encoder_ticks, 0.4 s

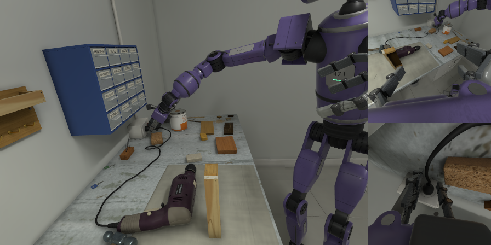R joints 46 84 -59 66 -130 48 70, 525 -765 907, 25 -61 -75, 78 58 -22, 42. L joints 41 48 4 120 -78 83 -10, 472 87 1197, 12 -87 -48, -91 -28 30, 128. Torso joints 511. Camera 986 257 1331, -53 -77 -35, -80 60 -10
2569,2998,1378,2798,566,2593,2848,42,2517,2590,2099,3409,1165,2989,1931,128,511

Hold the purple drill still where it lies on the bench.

2545,3044,1383,2883,554,2611,2899,42,2516,2590,2100,3409,1165,2989,1931,128,511
